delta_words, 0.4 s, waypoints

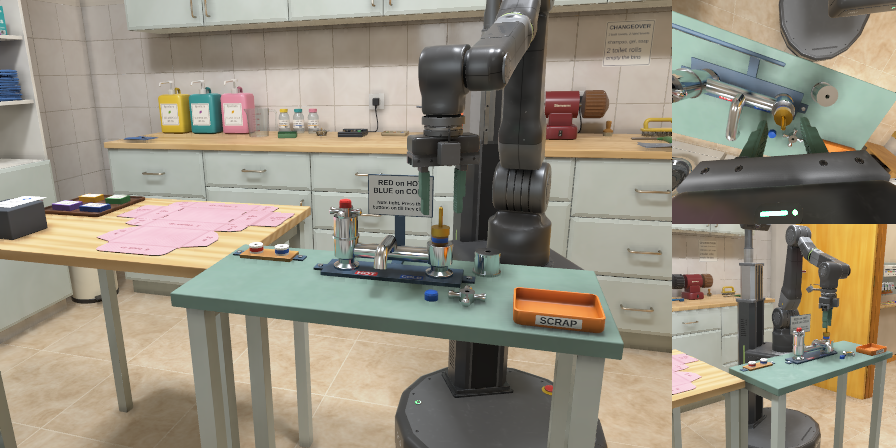R 174 224 889, 1 100 0, 100 -1 10, 46. Camera 1175, -1 27 96, 100 3 0

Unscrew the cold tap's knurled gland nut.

R down 33 cw 17 close 27
